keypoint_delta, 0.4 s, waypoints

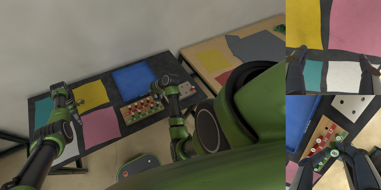R 88 790 443, 2 100 -1, 90 -3 -43, 12, tips 0 -15 145, 12 15 146, -12 14 147. L -444 860 347, 0 100 0, 43 0 -90, 126, tips 0 75 145, 12 -74 147, -12 -74 147. Base. Camera 945, 0 86 50, 100 0 0

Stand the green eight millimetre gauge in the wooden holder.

R437510454504499498483501508t500510496i500491496m500490496 L500500500500501501500500501 B500500500
